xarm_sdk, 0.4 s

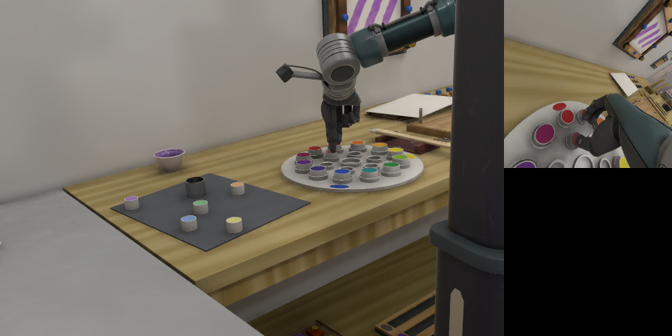R 514 -174 44, 6 -3 -100, 82 -57 7, 28, tips 17 25 125, 24 68 125, 6 68 125, -10 40 65, -21 39 59. Base. Camera -470 439 372, 87 -37 -31, -41 -91 -7
arm.set_servo_cartesian([514.3, -174.3, 44.4, 176.1, -0.5, 55.5])
arm.set_gripper_position(251)
arm.move_thumb(16.9, 24.9, 125.0)
arm.move_index(23.9, 68.2, 125.4)
arm.move_middle(5.9, 68.3, 124.9)
arm.move_ring(-9.7, 40.2, 65.5)
arm.move_little(-21.2, 39.2, 59.2)
base.move(0.0, 0.0, 0.0)

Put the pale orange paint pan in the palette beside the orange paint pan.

arm.set_servo_cartesian([499.9, -119.3, 72.7, 176.4, -0.3, 62.7])
arm.set_gripper_position(240)
arm.move_thumb(15.4, 25.8, 124.3)
arm.move_index(23.9, 67.7, 125.4)
arm.move_middle(5.9, 68.2, 125.0)
arm.move_ring(-9.7, 40.3, 66.4)
arm.move_little(-21.0, 39.3, 59.3)
base.move(0.1, 0.0, 0.0)
